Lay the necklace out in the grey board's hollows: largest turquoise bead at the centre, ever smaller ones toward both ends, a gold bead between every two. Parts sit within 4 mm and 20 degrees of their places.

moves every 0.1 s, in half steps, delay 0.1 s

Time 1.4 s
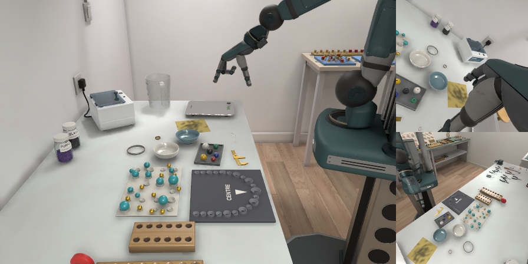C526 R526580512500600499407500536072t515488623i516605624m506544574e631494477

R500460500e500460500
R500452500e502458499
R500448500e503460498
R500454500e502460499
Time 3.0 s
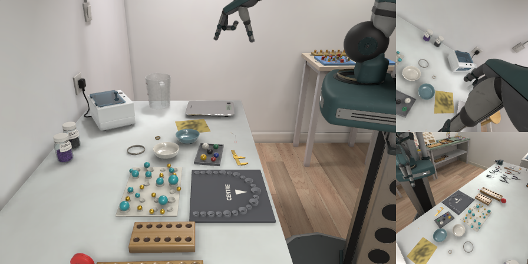C526 R526543512500600499407500536072t515488623i516605624m506544574e631459477

R500460500e500460500
R500460500e500460500
R500460500e500460500
R500460500e500460500
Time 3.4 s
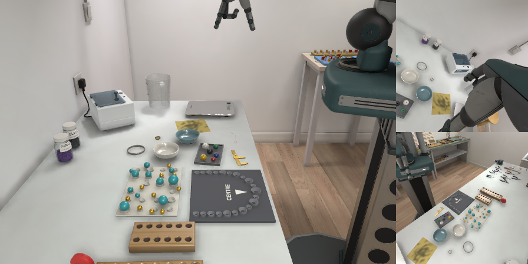C526 R526534512500600499407500536072t515488623i516605624m506544574e631451477

R500464500e498460501
R500470500e496458501
R500480500e494466502
R500490500
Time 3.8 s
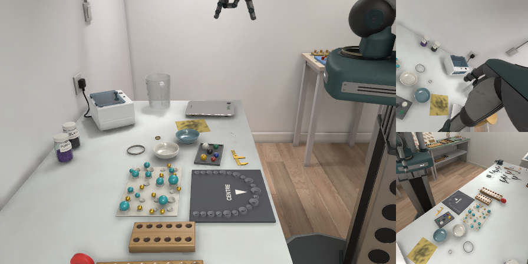C526 R526527512500600499407500536072t515488623i516605624m506544574e631442477

hold
hold
hold
hold
R497508495500498500500t500508501i499493501
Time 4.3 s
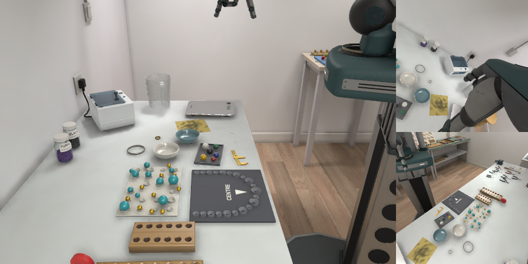C526 R526526512500600499407500536072t515488623i516605624m506544574e631440477

R494518487500496500500t500512501i499489501
R490536473500492500500t500514501i500487501
R484554460500488500500t500513500i500487500
R480570448500484500500t500513500i500487500
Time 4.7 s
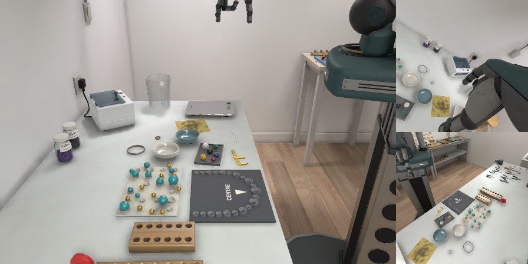C526 R525531509500600499405500532055t515499624i515594625m506544574e628439478

R479582439500482500500t500513500i500488500
R479588435500480500500t500513500i500487500
R480588432500480500500t499500500i500499500
R484588432498480501500t500506499i501493499m500500499
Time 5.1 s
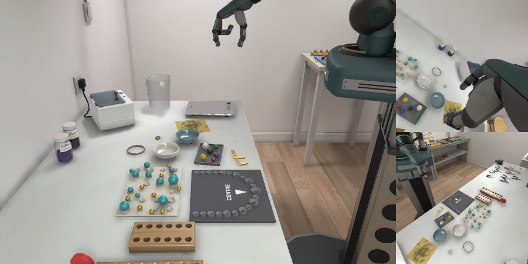C526 R521548497500600500402500520032t515515624i515578625m506544574e616439482

R486588431499480503500t500502500i500496500m500499500
R489588428498480501500m500500501
R489588428500480500500i499501500m500500501
R492588429498480501500t501510499i501491499m500500499
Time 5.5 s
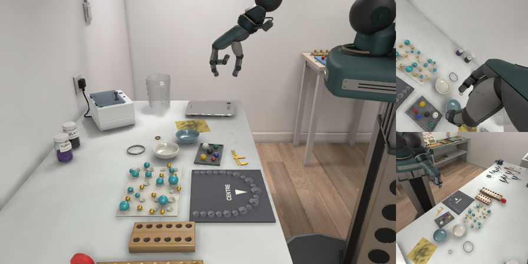C526 R517570481501600500400501503025t515518624i515573625m506543574e590443482

R493588428498482501500t500503500i500499500m500501500
R496588428498482501500t501508499i501492499m500500499
R497586430498482501500t499497500i499504500m500500501
R498576439498484501500
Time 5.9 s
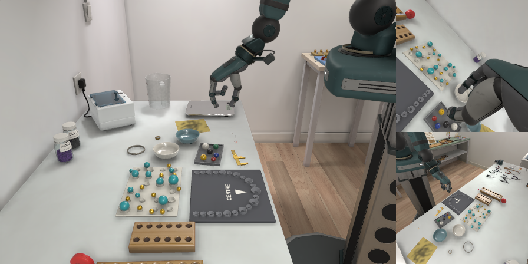C526 R516587469500600500400500490018t516524624i516569625m506544574e574451478

R502562448500486500500
R502544463500490500500i500502501
R502526477498494501500
R502510489
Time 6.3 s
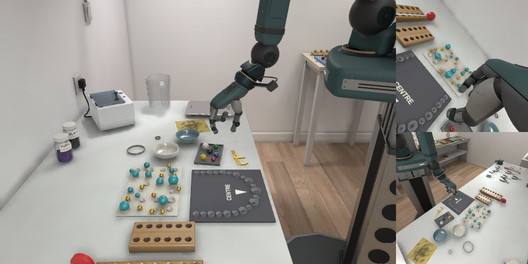C526 R516601458501600500402501480023t515521624i515573625m506543575e560461471

R501502497
R500500500500500500500
hold
R499500498
R492504498
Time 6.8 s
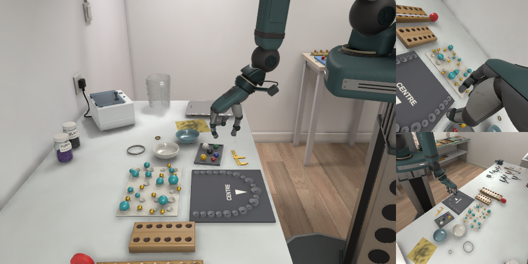C526 R516602457500600500402500479023t515521624i515573626m506543575e559463470

R482510495
R466522491503496501500
R446532487507490500500
R430542481512482500500
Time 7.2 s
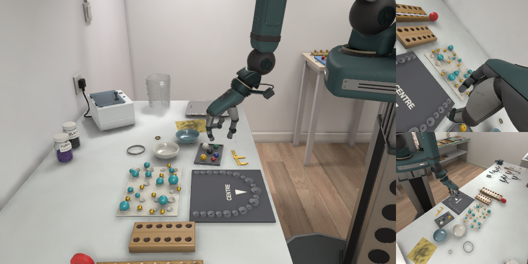C526 R512605456500600501402500478023t515521624i515573626m506543575e556466469

R418548477516476499500
R414550475518474498500
R414550475518474498500
R426542479514478500500
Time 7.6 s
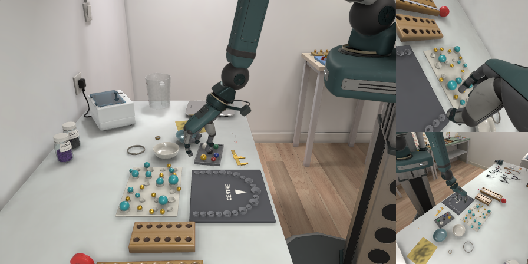C526 R495615451501599512407505463023t515521624i515573626m506543575e548477466

R439532483510484501500
R459520489507490500500
R474512493503494501500
hold
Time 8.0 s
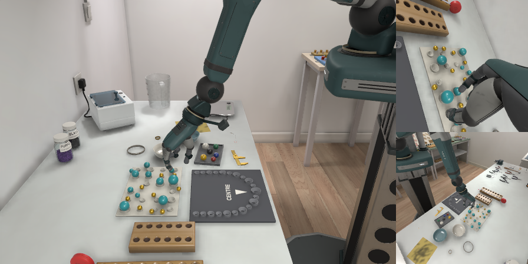C526 R482622448500598520413510451023t515521624i515573626m506543575e542488463

R497500499
hold
hold
R494506499
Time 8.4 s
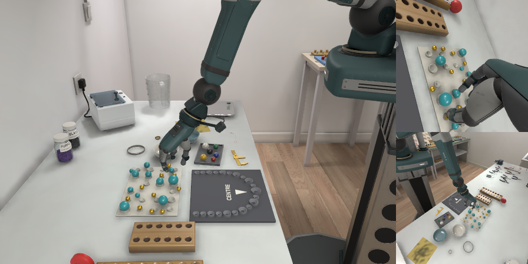C526 R480623447499598521414510451023t515521624i515573626m506543575e542489463

R492514498
R492528498
R492538498
R494538499
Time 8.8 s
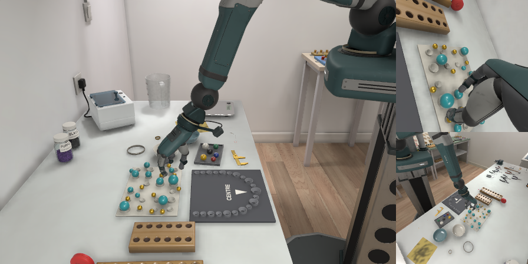C526 R478628447499598521414510451023t515521624i515573626m506543575e540493463

R498530501
R501518502
R500510500
hold
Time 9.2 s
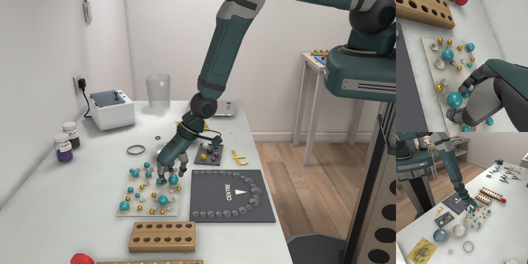C526 R478633447499598521413510451023t515521624i515573626m506543575e538499463

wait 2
Rt500505501i500494500
hold
Rt500505500i500493499
Rt500506500i500493500
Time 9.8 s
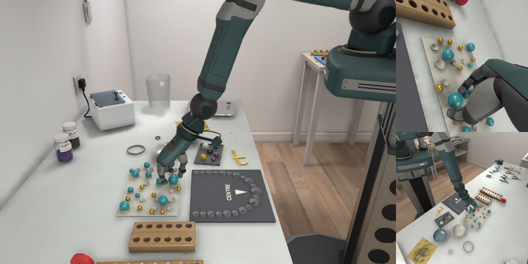C526 R478634447499598521413509451018t515524625i515569626m506543575e538499462

Rt500501500i500497500
Rt500505499i500496499m500500499
Rt501509497i501492497m500500497
hold
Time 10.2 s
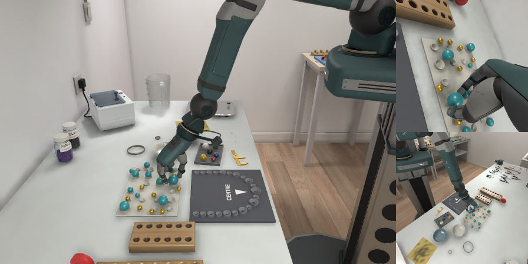C526 R478633447499598521413509451015t515525625i515567626m506543574e538499462

R502496499t501510498i501491498m500500497
R503486501m500500497
R513476498m500500497
R534470494
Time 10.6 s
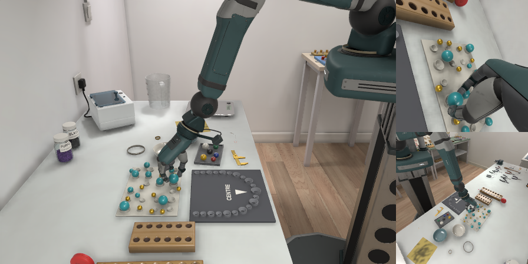C526 R478632447499598521413509451014t515526624i515566626m506544570e538498462

R560472489496502498500m500500497
R582478487493504497500
R596486485492506498500m500500497
R600492485491506497500
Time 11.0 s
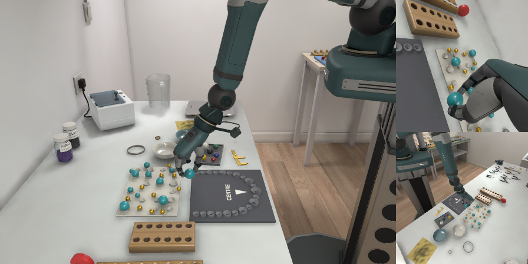C526 R493626444500599517413508452014t515526625i515567626m506544567e542489461

R601496482490506495500t500509498m500500497
R601496482490506495500
R602500481490504495500
R601504482490502495500m500501499
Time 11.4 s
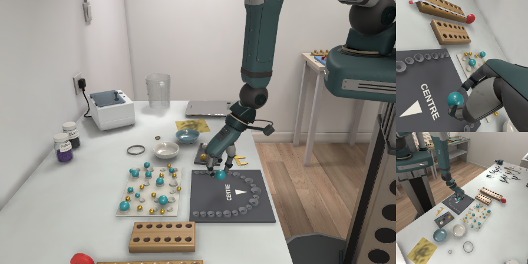C526 R515625441503600509411507455014t515526624i515567626m507544564e547483456

R594510484492500495500
R586516485492498495500
R563522487
R535528491
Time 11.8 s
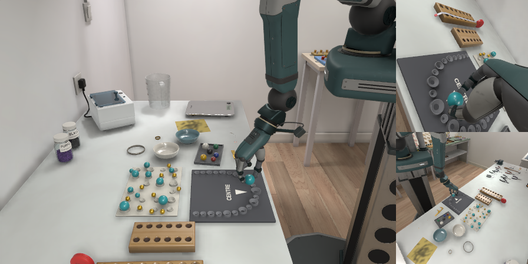C526 R535628437505600504411506455014t515526624i515567626m507545563e549485449

R516526495499498498500
R506518498
R502510499
hold
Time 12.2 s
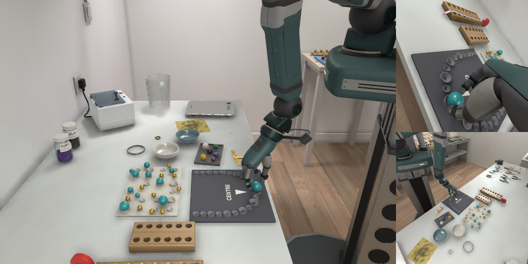C526 R538633437506600503411507454014t515526624i515567626m507545563e548491446

hold
hold
Rt500504499i501495499
Rt500499500i500499500
Rt500498500i500502500
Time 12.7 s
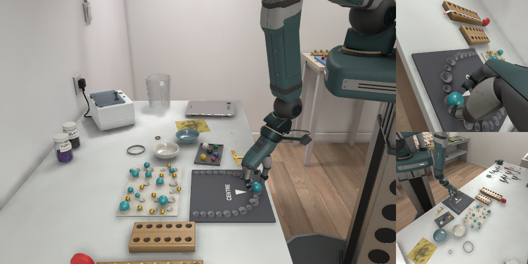C526 R538633437506600503411507454016t514525625i515567626m507545563e547491446

Rt500496500i500504500
Rt500496500i500505500
Rt500497500m500500501
Rt500499500m500499505
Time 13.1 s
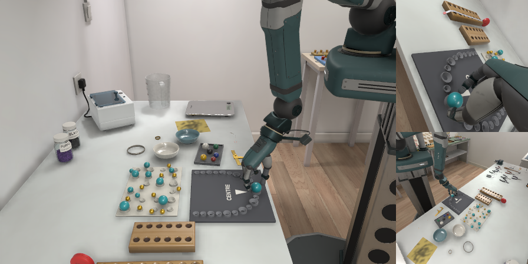C526 R538633437506600503411507454022t514522625i515571626m507545563e547491446

Rm500498507
R500496500t501501500i500499500m500499507
R498486501m500500506
R484478505500504500500
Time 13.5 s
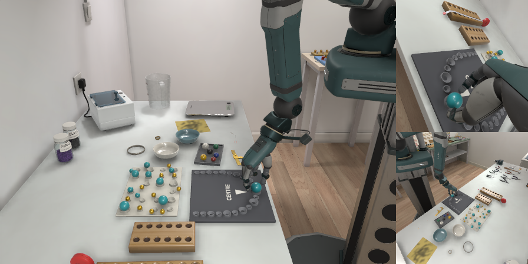C526 R538632437506600503411507454021t515522625i515572626m507543571e548491446

R463476512500510500500
R438480519498514501500m500500501
R417486526498520501500
R405492531497522499500m500500501
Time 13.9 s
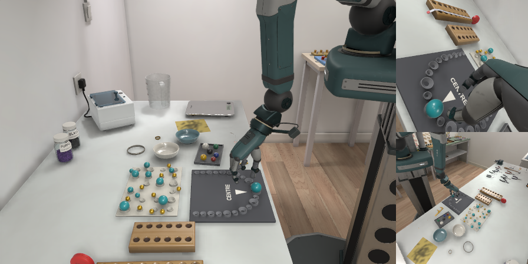C526 R528628439506600502408506462021t515522625i515572626m507543573e548486451

R402496533497522502500
R399496532497520502500
R400498534497520502500
R400500534497518502500
